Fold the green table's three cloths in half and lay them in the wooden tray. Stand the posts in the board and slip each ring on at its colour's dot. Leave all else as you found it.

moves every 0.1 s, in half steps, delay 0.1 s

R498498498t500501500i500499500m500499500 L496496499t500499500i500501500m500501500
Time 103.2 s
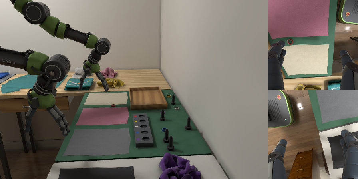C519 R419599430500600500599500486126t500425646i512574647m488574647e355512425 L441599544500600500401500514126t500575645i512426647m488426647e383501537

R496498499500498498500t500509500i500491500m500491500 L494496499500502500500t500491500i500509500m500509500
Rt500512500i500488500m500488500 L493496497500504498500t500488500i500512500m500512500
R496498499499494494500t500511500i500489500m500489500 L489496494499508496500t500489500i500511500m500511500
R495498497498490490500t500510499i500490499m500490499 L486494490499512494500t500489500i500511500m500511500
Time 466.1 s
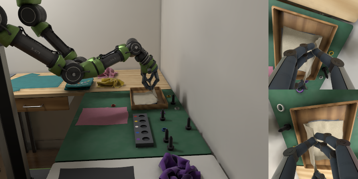C519 R521603552513599501401513496000t500499644i512512644m488506647e421568510 L519603589513599501597487521000t500505646i512495648m488496647e413579586

R475516496501500492500 L475516498501500492500
R477518497501500492500 L477516497501500492500
R477518497499500492500 L477518497501500492500
R479518497499500492500 L478516499501500492500
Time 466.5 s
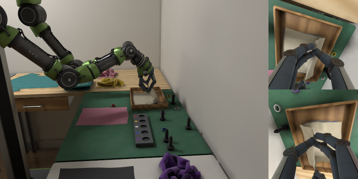C519 R517606552518598501402518496000t500499644i512512644m488506647e416573509 L515606588518598501596482520000t500505646i512495648m488496647e407583586

R479518497501500492500 L480516499501500492500
R481514497501500492500 L480516499499500492500
R481514497 L484514498499500494500t500484492
R486510498499500496500 L486510498499500496500
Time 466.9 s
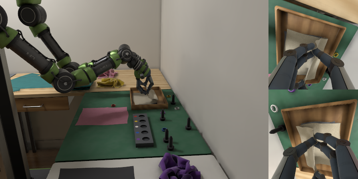C519 R514609551523597501403523496000t500499644i512512644m488506647e411577507 L512609588522597501595478520000t500505646i512495648m488496647e401586586

R490508498499500496500 L490506500501500496500
L494504499
hold
hold
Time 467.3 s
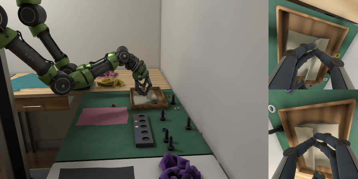C519 R513611551525597501403525496000t500499644i512512644m488506647e409579507 L511611588525597501595476520000t500505646i512495648m488496647e398588586

hold
R496500499 L496500499
R494502499500500502500 L494500499500500502500
R490504498 L492504499
R488506498501500504500 L488506500499500504500
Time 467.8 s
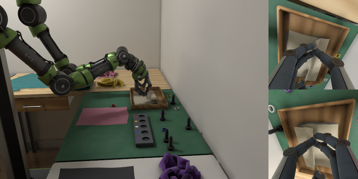C519 R512611551524597501403524496000t500499644i512512644m488506647e409580506 L510611588524597501595476520000t500505646i512495648m488496647e398588586

R486510498501500506500 L484510498499500506500
R484512498499500506500 L482510499499500506500
R481514497499500506500 L482512499501500506500
R479514497499500506500 L482514499501500506500
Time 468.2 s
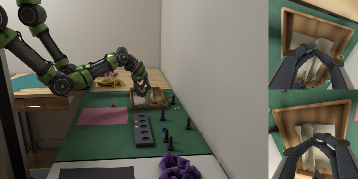C519 R510613551522598501402522496000t500499644i512512644m488506647e408580506 L508613588521598501596479520000t500505646i512495648m488496647e397589586

R479512497501500506500 L482514499501500506500
R481512497501500506500 L481512497499500508500
R484510498499500506500 L482510499
R486510498499500508500 L484510498499500506500
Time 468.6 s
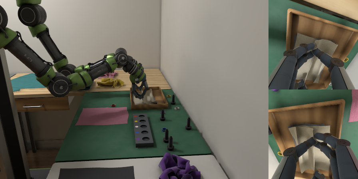C519 R507616551518598501402518496000t500499644i512512644m488506647e407581506 L505615588517598501596483520000t500505646i512495648m488496647e396589586

R484510498 L484510498501500506500
R483508496501500506500 L484508498501500506500
R485508496501500506500 L486508498501500506500
R488506498 L488506498501500506500
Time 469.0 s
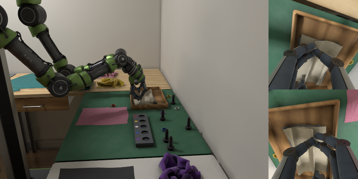C519 R505617551515599501401515496000t500499644i512512644m488506647e407581506 L503617588514599501597486520000t500505646i512495648m488496647e395590586

R490506498499500504500 L490506500
hold
hold
hold
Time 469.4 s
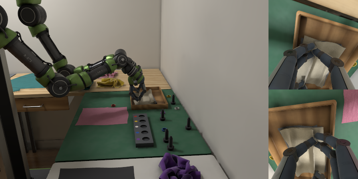C519 R503618551512599500401512496000t500499644i512512644m488506647e406581505 L502618588512599501597488520000t500505646i512495648m488496647e395590586

hold
Rt500508496m500489495 L498498498t500486493i500511495m500510495
Rt500498499i500501501m500498497 Lt500497497i500502498m500500498
Rt500486501i500505502m500508499 Lt500509499i500491499m500490499
Rt500483501i500506502m500512499 Lt500513499i500487499m500486500
Rt500483502m500513500 Lt500515500i500486499m500486500
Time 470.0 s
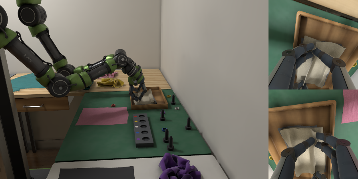C519 R503618551512599500401512496003t500492644i512514645m488509646e406581505 L501618588512599501597488520000t500509645i512492646m488492646e395590586

Rt500492501m500507501 Lt500508500i500492500m500492500
Lm500497500
hold
Rt500501500 Lt500499500
Li500501500
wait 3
R496498499 L496498499
R496496499 L494496499
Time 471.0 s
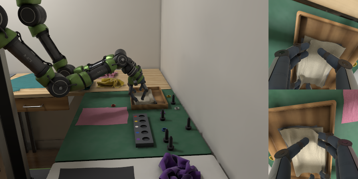C519 R503618551512599500401512496020t500481646i512518646m488518647e406581505 L501618588512599501597488520020t500519645i512482646m488482646e395590586

R494494499 L492494499
R492490499 L492490499
R490488500 L490488500
R488486498 L490486498
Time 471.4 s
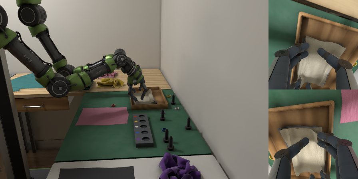C519 R502617551512599500401512496020t500481646i512518646m488518647e406582505 L500617588512599501597488520020t500519645i512482646m488482646e394590586

R488484498 L488484498
R486482498 L488482498
R488480498 L486480498
R486478498 L486478498
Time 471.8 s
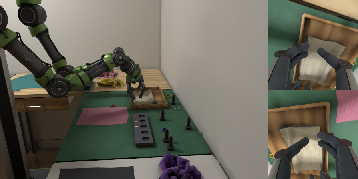C519 R500615551512599500401512496020t500481646i512518646m488518647e405582505 L498614588512599501597488520020t500519645i512482646m488482646e393590586

R486476498 L486476498
R486474498 L486474498
R486474498 L486474498
R484470498500500502500 L486470498498500502500
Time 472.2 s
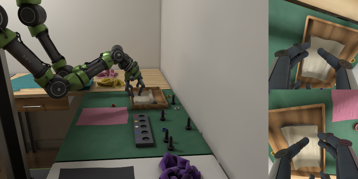C519 R499611551513599500401513496020t500481646i512518646m488518647e404583505 L497611588512599501597488520020t500519645i512482646m488482646e392591586

R482466499 L484466498
R482460499 L482458499
R480456499500500502500 L479454497500500502500
R480454499 L479452497
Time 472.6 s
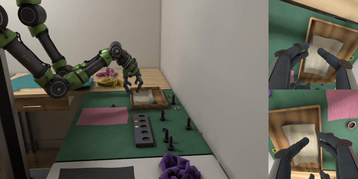C519 R496606551512599500401512496020t500481646i512518646m488518647e404583505 L494606588511599500597489520020t500519645i512482646m488482646e393590586

R482454499500500502500 L481456497500500502500
R486462498 L486464498
R488472498500500502500 L488472498500500502500
R491482497 L492482499
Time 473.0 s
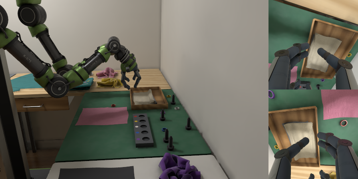C519 R493599551511599501401511496020t500481646i512518646m488518647e404582506 L491599587511599500597490520020t500519645i512482646m488482646e394590586

hold
hold
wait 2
R495500495t500491500i500508501m500508500 L495498495t500509500i500491500m500491500
R491500491t500483500i500517501m500516500 L490498489t500518500i500482500m500483500
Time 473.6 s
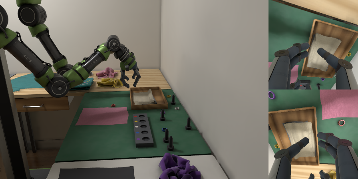C519 R493598550510599501401510496020t500481646i512518646m488518647e404582506 L491598587510599500597490520020t500519645i512482646m488482646e395590586

R481500483t500480500i500520501m500520500 L481500483t500520500i500480500m500481500
R474500474500500498500i500515500 L474502474500502498500
R464502461499500496500m500508499 L464504465
R456506452 L457504456501504496500m500497500
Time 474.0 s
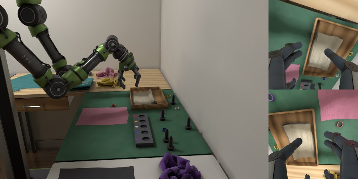C519 R490598548511599501401511496059t500461646i512537647m488537647e401585504 L488598585510599500597490520059t500539645i512463646m488463646e392591585

R449506443499500496500 L447504447501504496500
R444506440499500496500 L443506442501506496500
R440506436501500496500 L440506440501504496500
R439508434501500496500 L440508438501504496500
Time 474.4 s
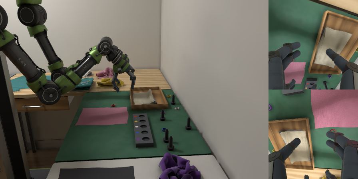C519 R482599539513599500401513496062t500460646i512539647m488539646e392590497 L480599576513599501598487517061t500540645i512462646m488462646e383594583

R439508432499500496500 L440508438501504496500
R439508434499500496500 L438508439499506496500
R440510436499500496500 L440508440499506496500
R442510440499500496500 L443510444501506496500
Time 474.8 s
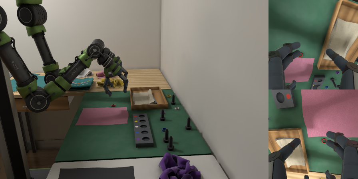C519 R472601528516599501401516495062t500460646i512539647m488539646e382595489 L471600566516599501598484515061t500540645i512462646m488462646e374596582

R445514442499500496500 L445514446501504496500
R449516447499500496500 L447516447501504496500
R452520449499500496500 L452518451499504496500
R454520452499500496500 L454520452499506496500
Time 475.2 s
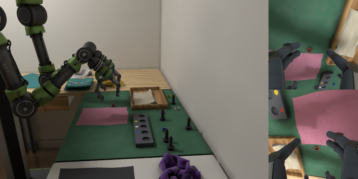C519 R464603519518598501402518496062t500460646i512539647m488539646e370597482 L462603557518598501598482512061t500540645i512462646m488461646e366597583

R455522454499500496500 L457524454499506496500
R457524456499500496500 L457524456501504496500
R457524458499500496500 L457524456501504496500
R457526458499500496500 L457524456501504496500
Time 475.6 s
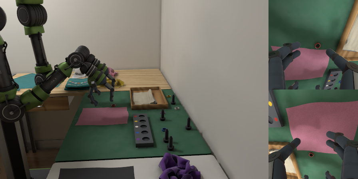C519 R457606512520598501402520495062t500460646i512539647m488539646e362598478 L456606551520598501597480510061t500540645i512462646m488461646e362598584

R457524458499500496500 L457524456
R457524458501500496500 L457526458500504498500
R459522460501500496500 L459524460499504496500
R462522463 L464522463501504496500
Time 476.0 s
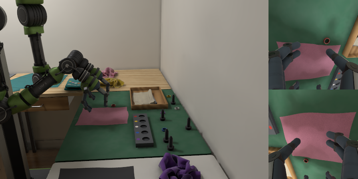C519 R450611504523597501403523495062t500460646i512539647m488539646e347597471 L448611543523597501597477507061t500540645i512462646m488461646e356598587

R469518468499502496500 L469518468502504498500
R474516474 L474514474500504498500
R481510481 L481510481
R486506488 L486508488
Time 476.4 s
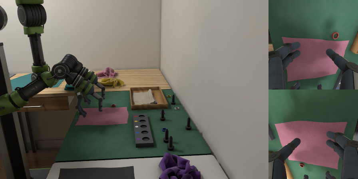C519 R446614500524597501403524496062t500460646i512539647m488539646e340595469 L444613538524597502597476505061t500540645i512462646m488461646e354598589

R491504493 L491504493
hold
hold
hold
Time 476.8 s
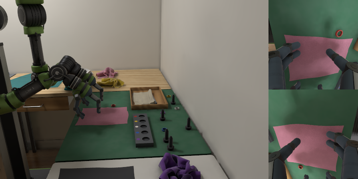C519 R444615498525597501403525496062t500460646i512539647m488539646e337595469 L442614536525597501597475505061t500540645i512462646m488461646e354598589

hold
hold
hold
R498500502
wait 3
R498504500 L500504500
R498508500 L500510500
R498516500 L500518500
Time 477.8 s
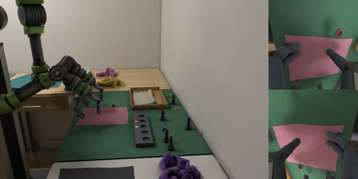C519 R444615498525597501403525496062t500460646i512539647m488539646e337595468 L442615536524597501597475505061t500540645i512462646m488461646e354598589

R498520500 L500522502
R498524500 L502526502
R496524501 L502524502
R496520501 L502520500
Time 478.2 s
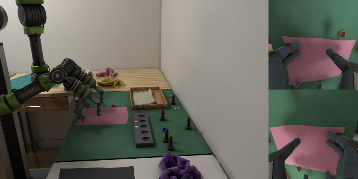C519 R444619498524597501403525496062t500460646i512539647m488539646e336594468 L443619536524597501597476505061t500540645i512462646m488461646e353598590

R498514500 L500514500
R498508500 L498510500
R500508500 L498508500
L498506500
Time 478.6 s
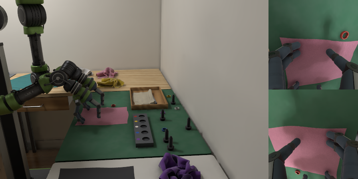C519 R444621498525597501403525496062t500460646i512539647m488539646e335594468 L443621536524597501597476505061t500540645i512462646m488461646e352598591

R498504500
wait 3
L498502500m500499500
R498504500 L496502501i500499501
R496504501 L494502501
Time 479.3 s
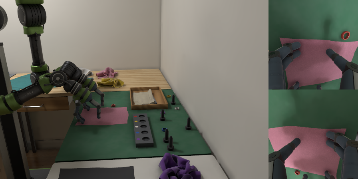C519 R444622498524597501403524496062t500460646i512539646m488539646e335594467 L443622536524597501597476505061t500540645i512462646m488462646e352598591

R492504499 L490502500i500498501
R490502500 L488502500i500497501m500498501
R486502500 L486502500i500496501
R484502500i500503501m500502501 L484500500i500495501m500497501
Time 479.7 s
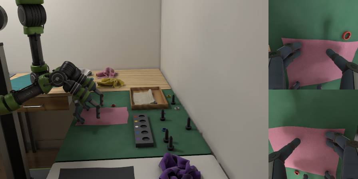C519 R443622498524597501403524496060t500460646i512536646m488538646e334594467 L442622536525597501597475505059t500540645i512464647m488463646e352598591

R482502501i500504501 L482502499i500494500
R484502498i500506501m500503501 L482502499i500493500m500495500
R484502498m500504501 L482502499
R484502498i500507500m500505501 L482502501i500493500m500495500
